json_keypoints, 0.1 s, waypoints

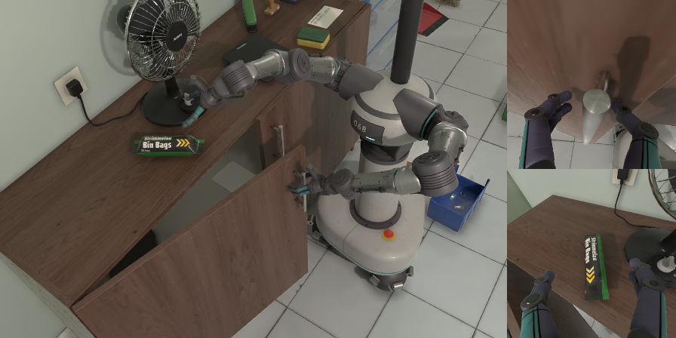R 506 -264 935, 54 -59 -60, -73 -68 0, 81, tips 0 -47 96, 8 45 97, -8 45 97. L 345 -50 683, 18 -85 -50, -98 -21 0, 42, tips 0 27 96, 8 -26 97, -8 -26 97. Camera 938 554 1728, -39 -53 -75, -73 68 -10
{"right": {"points": [440.7, -193.6, 1006.5, 542.9, -230.2, 934.7, 469.1, -298.4, 934.9], "thumb": [0.0, -46.6, 96.3], "index": [7.6, 45.4, 96.8], "middle": [-7.6, 45.0, 96.7]}, "left": {"points": [323.0, 51.7, 743.3, 314.8, -56.3, 683.1, 375.2, -43.2, 683.0], "thumb": [0.0, 26.9, 96.5], "index": [7.6, -26.2, 97.0], "middle": [-7.6, -26.2, 97.0]}}

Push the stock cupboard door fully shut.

{"right": {"points": [440.7, -193.6, 1006.5, 543.4, -229.7, 934.7, 468.6, -298.9, 934.9], "thumb": [0.0, -46.1, 95.9], "index": [7.6, 45.5, 96.8], "middle": [-7.6, 46.0, 96.7]}, "left": {"points": [314.4, -7.2, 743.7, 311.3, -115.3, 683.2, 371.4, -99.0, 682.9], "thumb": [0.0, 27.2, 96.5], "index": [7.6, -26.5, 97.0], "middle": [-7.6, -26.5, 97.0]}}
